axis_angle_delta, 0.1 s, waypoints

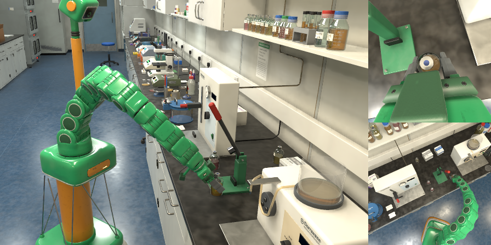R 830 92 87, 51 43 -74, 65 -76 1, 54. Camera 1360 -994 810, -51 79 -35, 84 55 2

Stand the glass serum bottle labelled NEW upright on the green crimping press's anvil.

position: -3.1 3.9 -0.1; rotation: 0.23 0.08 0.97 2.1; gripper: 4.4
